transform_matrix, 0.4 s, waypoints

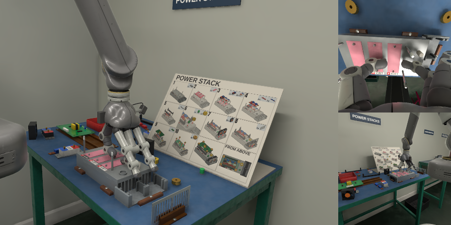R 432 -73 63, 1 0 -100, -25 -97 0, 34, tips 0 -30 158, 30 122 160, 0 27 160, -30 124 157. Base. Camera -134 -564 391, 84 49 -24, 51 -86 6
matrix: 0.969 -0.246 0.010 0.432 -0.246 -0.969 -0.002 -0.073 0.010 0.000 -1.000 0.063; gripper: 0.034; thumb: 0.000 -0.030 0.158; index: 0.030 0.122 0.160; middle: 0.000 0.027 0.160; ring: -0.030 0.124 0.157
base: 0.000 0.000 0.000

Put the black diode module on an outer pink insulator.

matrix: 0.970 -0.244 0.010 0.432 -0.244 -0.970 -0.003 -0.073 0.010 0.000 -1.000 0.136; thumb: 0.000 -0.029 0.158; index: 0.030 0.125 0.156; middle: 0.000 0.026 0.160
